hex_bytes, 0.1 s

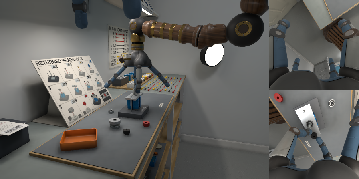R 14 200 871, 0 100 -1, -10 1 100, 27, tips 0 -24 179, 146 0 158, 1 23 179, -146 0 157. L -112 -47 249, 0 100 0, 15 0 99, 195, tips 0 110 179, 110 0 179, 0 -110 179, -110 0 179. Base. Camera 322, 0 23 97, 100 0 0

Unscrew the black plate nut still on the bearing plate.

800800800800800800E728008268008008008008007DA800800800800800800800800800800000800800800800800800800800800800800800800800800
